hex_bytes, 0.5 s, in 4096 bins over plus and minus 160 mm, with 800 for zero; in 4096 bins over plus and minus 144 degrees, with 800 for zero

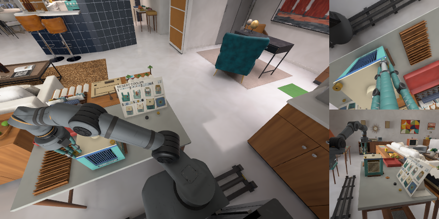R -478 626 256, 0 100 -1, -79 -1 -61, 25. Base. Camera 874, 0 74 67, 100 0 0

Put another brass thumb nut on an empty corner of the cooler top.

7FF801847805800949FFF800800800
